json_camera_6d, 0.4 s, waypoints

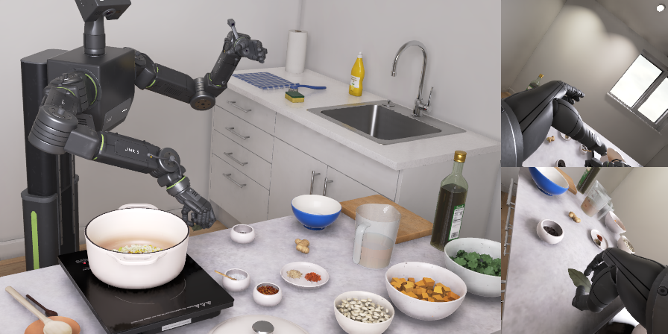R -139 163 1803, -6 94 34, 97 13 -18, 12, tips 14 22 91, 14 55 92, 6 36 58, -8 35 51, -18 34 47. L -18 -347 2047, -36 40 -84, -92 -3 38, 81, tips 13 10 103, 18 -89 104, 3 -89 105, -11 -90 102, -24 -88 86. Camera 881, 7 -93 -36
{"right": {"position": [-0.139, 0.163, 1.803], "rotation": [0.216, -0.322, 0.922, 0.974, 0.132, -0.182], "gripper": 0.012, "thumb": [0.014, 0.022, 0.091], "index": [0.014, 0.055, 0.092], "middle": [0.006, 0.036, 0.058], "ring": [-0.008, 0.035, 0.051], "little": [-0.018, 0.034, 0.047]}, "left": {"position": [-0.018, -0.347, 2.047], "rotation": [-0.122, -0.918, -0.377, -0.924, -0.034, 0.381], "gripper": 0.081, "thumb": [0.013, 0.010, 0.103], "index": [0.018, -0.089, 0.104], "middle": [0.003, -0.089, 0.105], "ring": [-0.011, -0.090, 0.102], "little": [-0.024, -0.088, 0.086]}}

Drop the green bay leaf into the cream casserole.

{"right": {"position": [-0.186, 0.073, 1.677], "rotation": [0.216, -0.173, 0.961, 0.975, 0.097, -0.201], "gripper": 0.009, "thumb": [0.014, 0.023, 0.090], "index": [0.014, 0.053, 0.091], "middle": [0.006, 0.036, 0.058], "ring": [-0.008, 0.035, 0.051], "little": [-0.018, 0.034, 0.046]}, "left": {"position": [-0.019, -0.348, 2.047], "rotation": [-0.123, -0.918, -0.377, -0.924, -0.033, 0.380], "gripper": 0.081, "thumb": [0.013, 0.010, 0.103], "index": [0.018, -0.089, 0.104], "middle": [0.003, -0.089, 0.105], "ring": [-0.011, -0.090, 0.102], "little": [-0.024, -0.088, 0.086]}}
